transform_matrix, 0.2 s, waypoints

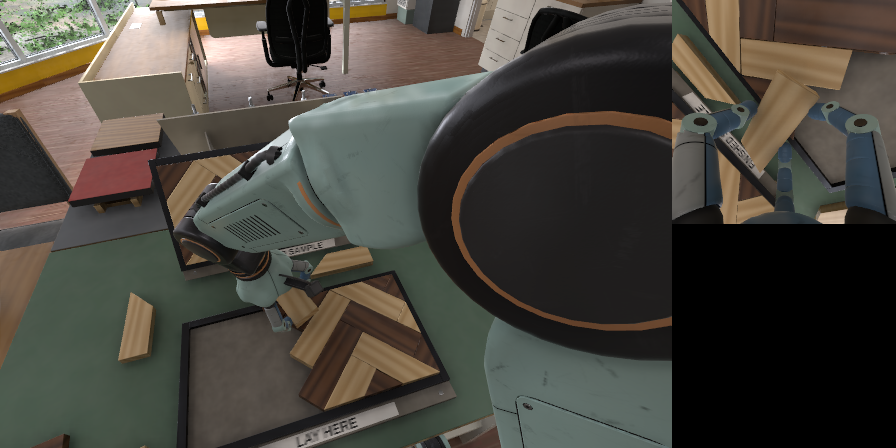R 367 196 87, 10 -23 -97, -37 90 -25, 62, tips 0 -42 147, 32 20 146, -32 20 146. Base. Camera 56 188 601, 66 -19 -72, -27 -96 0
matrix: -0.925 -0.367 0.100 0.367 -0.380 0.897 -0.226 0.196 -0.006 -0.247 -0.969 0.087; gripper: 0.062; thumb: 0.000 -0.042 0.147; index: 0.032 0.020 0.146; middle: -0.032 0.020 0.146
base: 0.000 0.000 0.000

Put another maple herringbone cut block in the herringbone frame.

matrix: -0.767 -0.621 0.162 0.343 -0.641 0.744 -0.189 0.231 -0.004 -0.249 -0.969 0.072; gripper: 0.048; thumb: 0.000 -0.037 0.146; index: 0.029 0.017 0.145; middle: -0.030 0.017 0.146
